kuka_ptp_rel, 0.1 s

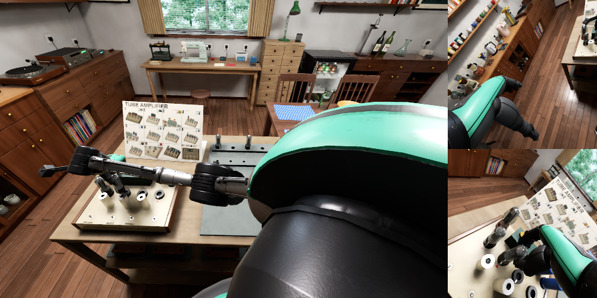R joints 47 8 -42 66 -1 -83 65, 620 -121 158, 0 -2 -100, 84 -54 1, 19, tips 17 29 124, 26 64 126, 7 60 125, -11 43 56, -22 42 51. L joints 9 62 46 127 78 -116 17, 311 414 494, 0 0 -100, -100 0 0, 96, tips 15 12 123, 21 -106 124, 4 -106 125, -13 -107 122, -28 -104 102. Torso joints 374. Base. Head -50 40. Camera 64 -65 660, 47 -58 -66, -77 -64 2

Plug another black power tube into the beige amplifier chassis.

R: PTP_REL {A1 0.13, A2 -0.31, A3 -0.63, A4 -0.59, A5 -0.77, A6 -0.35, A7 0.23}
R: GRIP(3.2)
